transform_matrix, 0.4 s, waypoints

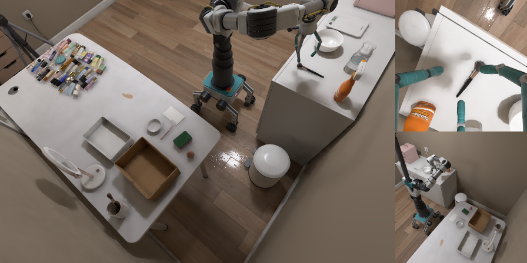R 517 -15 135, 20 -3 -98, 8 100 -1, 75, tips 0 -42 200, 39 22 200, -39 22 200. Base. Camera 626 -1017 1048, -33 31 -89, 82 56 -11
matrix: -0.976 0.077 0.201 0.517 0.073 0.997 -0.026 -0.015 -0.203 -0.010 -0.979 0.135; gripper: 0.075; thumb: 0.000 -0.042 0.200; index: 0.039 0.022 0.200; middle: -0.039 0.022 0.200
base: 0.000 0.000 0.000

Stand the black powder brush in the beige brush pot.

matrix: -0.972 0.084 0.219 0.547 0.083 0.996 -0.018 0.023 -0.219 0.000 -0.976 0.109; gripper: 0.041; thumb: 0.000 -0.028 0.200; index: 0.023 0.013 0.200; middle: -0.022 0.013 0.200
